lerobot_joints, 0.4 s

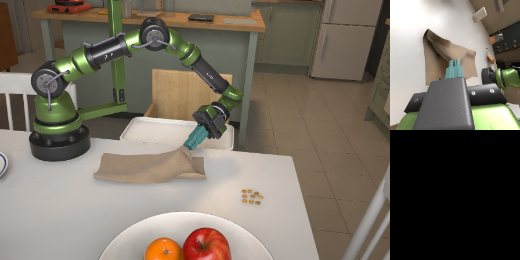R joints -56 60 10 74 -92 133 42, 290 268 60, 20 -89 -42, -34 -46 82, 2. Camera 960 -271 529, -69 57 -44, 62 78 4
{"j1.pos": -55.7, "j2.pos": 60.4, "j3.pos": 10.1, "j4.pos": 74.5, "j5.pos": -92.2, "j6.pos": 133.0, "j7.pos": 42.2, "grip.pos": 2}

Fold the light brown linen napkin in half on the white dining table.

{"j1.pos": -55.7, "j2.pos": 60.4, "j3.pos": 10.1, "j4.pos": 74.5, "j5.pos": -92.2, "j6.pos": 133.0, "j7.pos": 42.2, "grip.pos": 62}
